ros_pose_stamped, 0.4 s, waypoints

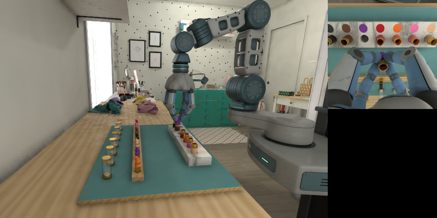R 441 -45 132, 1 1 -100, 54 84 1, 16, tips 0 -16 157, 17 0 157, 0 20 158, -18 0 157. Base. Camera 466 597 282, 5 -98 -20, -100 -5 2
pose: {position: {x: 0.4411, y: -0.0453, z: 0.1317}, orientation: {x: 0.282, y: 0.959, z: 0.004, w: 0.002}}
gripper: {position: 0.0163}
thumb: {thumb_x: 0.0000, thumb_y: -0.0156, thumb_z: 0.1572}
index: {index_x: 0.0171, index_y: 0.0000, index_z: 0.1570}
middle: {middle_x: 0.0000, middle_y: 0.0197, middle_z: 0.1579}
ring: {ring_x: -0.0183, ring_y: 0.0000, ring_z: 0.1566}
base: {forward: 0.0000, left: 0.0000, turn_left: 0.000}

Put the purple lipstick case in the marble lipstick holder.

pose: {position: {x: 0.4290, y: -0.1000, z: 0.1242}, orientation: {x: 0.282, y: 0.959, z: 0.001, w: 0.001}}
gripper: {position: 0.0017}
thumb: {thumb_x: 0.0000, thumb_y: -0.0063, thumb_z: 0.1524}
index: {index_x: 0.0027, index_y: 0.0000, index_z: 0.1491}
middle: {middle_x: 0.0000, middle_y: 0.0032, middle_z: 0.1496}
ring: {ring_x: -0.0051, ring_y: 0.0000, ring_z: 0.1498}
base: {forward: 0.0001, left: 0.0000, turn_left: 0.000}
